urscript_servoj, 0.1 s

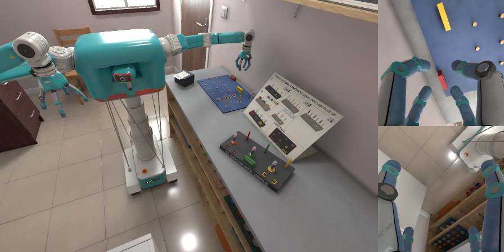R joints 81 70 -43 124 114 -109 -12, 338 -249 324, 0 0 -100, 0 100 0, 126, tips 0 -73 123, 72 0 123, 0 72 123, -72 0 123. L joints -52 65 66 74 -102 101 -111, 23 793 164, 0 -1 -100, 50 -87 1, 43, tips 0 28 123, 28 0 123, 0 -28 123, -28 0 123. Torso joints 426. Base. Camera 1023 6 745, -67 26 -70, 35 94 2
servoj([1.4220, 1.2210, -0.7453, 2.1688, 1.9821, -1.8969, -0.2163]) # right
rq_move(0) # right
set_thumb([0.000, -0.073, 0.123]) # right
set_index([0.072, 0.000, 0.123]) # right
set_middle([0.000, 0.072, 0.123]) # right
set_ring([-0.072, 0.000, 0.123]) # right
servoj([-0.9119, 1.1377, 1.1449, 1.2843, -1.7848, 1.7647, -1.9435]) # left
rq_move(168) # left
set_thumb([0.000, 0.028, 0.123]) # left
set_index([0.028, 0.000, 0.123]) # left
set_middle([0.000, -0.028, 0.123]) # left
set_ring([-0.028, 0.000, 0.123]) # left
set_torso([0.426])
set_base([0.000, 0.000, 0.0000])

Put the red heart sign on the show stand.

servoj([-0.9152, 1.0881, 1.1204, 1.2560, -1.8106, 1.7166, -1.9188]) # left
rq_move(228) # left
set_thumb([0.000, 0.018, 0.119]) # left
set_index([0.015, 0.000, 0.117]) # left
set_middle([0.000, -0.015, 0.118]) # left
set_ring([-0.014, 0.000, 0.118]) # left
set_base([0.000, 0.000, -0.0001])
